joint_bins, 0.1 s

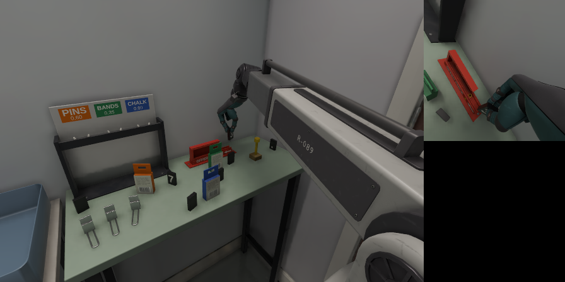R joints 23 97 144 14 -73 -44, 696 -220 111, -12 -15 -98, 94 30 -17, 6, tips 15 35 121, 24 55 121, 7 57 123, -8 29 64, -17 31 56. Torso joints 573. Base. Camera 84 252 424, 76 -48 -43, -54 -84 -1

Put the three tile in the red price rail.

126 128 125 122 132 146 0 128 128 128 128 128 128 128 128 128 128 128 128 128 128 128 128 128 128 128
